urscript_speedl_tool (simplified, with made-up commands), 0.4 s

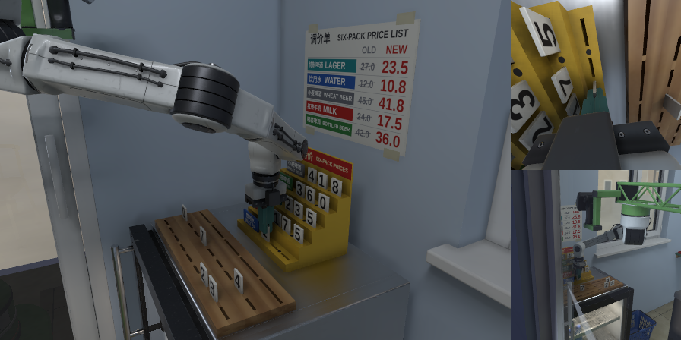R 22 434 873, -1 100 1, -89 0 -46, 4. Base. Camera 492, 0 30 95, 100 1 0

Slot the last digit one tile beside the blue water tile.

speedl(in_tool([0.000, 0.000, 0.012, 0.00, 0.00, 0.00]), a=5)
rq_move(204)
set_base([0.000, 0.000, 0.000])
